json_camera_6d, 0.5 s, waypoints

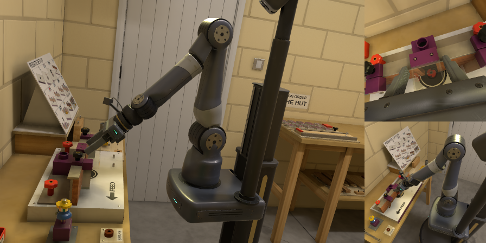R -305 81 1075, -81 59 2, -19 -28 94, 69. Base. Camera 542, 15 -95 -26
{"arm": {"position": [-0.305, 0.081, 1.075], "rotation": [-0.556, -0.759, -0.338, -0.186, -0.283, 0.941], "gripper": 0.069}, "base": [0.000, 0.000, 0.000]}

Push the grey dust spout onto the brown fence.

{"arm": {"position": [-0.282, 0.032, 1.097], "rotation": [-0.486, -0.798, -0.356, -0.222, -0.281, 0.934], "gripper": 0.045}, "base": [0.000, 0.000, 0.000]}
